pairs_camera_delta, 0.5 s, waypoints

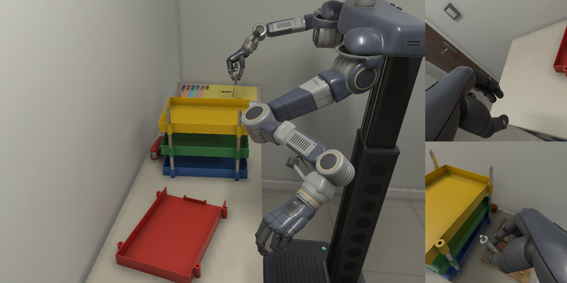R 105 -289 1595, 2 100 0, -100 2 -2, 1, tips 15 35 125, 16 59 126, 7 45 64, -10 43 57, -21 42 51. L 140 249 842, -15 89 43, 86 -10 50, 28, tips 15 -25 125, 24 -68 126, 7 -69 125, -10 -41 66, -22 -39 60. Base. Camera 868, 0 -86 -52

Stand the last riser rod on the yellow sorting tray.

R: position x=+6 y=+20 z=-76 rotation rx=-20.1 ry=-5.2 rz=-6.0 grip=-1 thumb thumb_x=+0 thumb_y=+5 thumb_z=-2 index index_x=+0 index_y=-6 index_z=-2 middle middle_x=+0 middle_y=+0 middle_z=+2 ring ring_x=+0 ring_y=-1 ring_z=+2 little little_x=+0 little_y=-1 little_z=+1 | L: position x=+0 y=+0 z=+0 grip=-1 thumb thumb_x=+0 thumb_y=+0 thumb_z=+0 index index_x=+0 index_y=+1 index_z=+0 middle middle_x=+0 middle_y=+0 middle_z=+0 ring ring_x=+0 ring_y=+0 ring_z=+0 little little_x=+0 little_y=+0 little_z=+0 | base forward=+0 left=+0 turn_left=+0.0
